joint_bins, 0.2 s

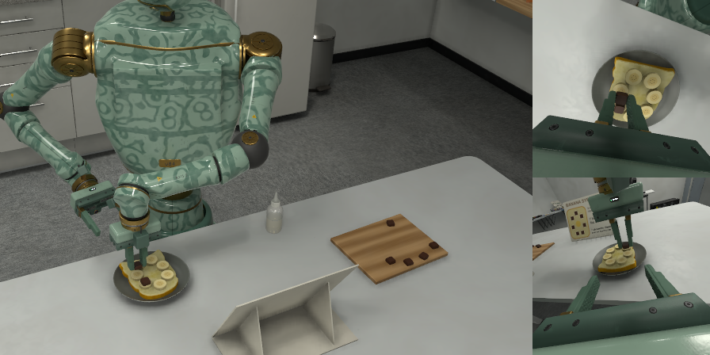R joints -25 44 -27 130 140 14 51, 328 -142 84, 78 55 -31, 58 -82 1, 80. L joints 77 -3 -92 70 101 -98 131, 461 -72 69, 0 -1 -100, -45 89 -1, 20. Torso joints 311. Base. Camera 1758 69 1176, -83 10 -55, 9 99 6

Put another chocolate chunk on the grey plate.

128 128 128 128 128 128 128 185 124 127 127 122 123 133 122 43 128 128 128 128
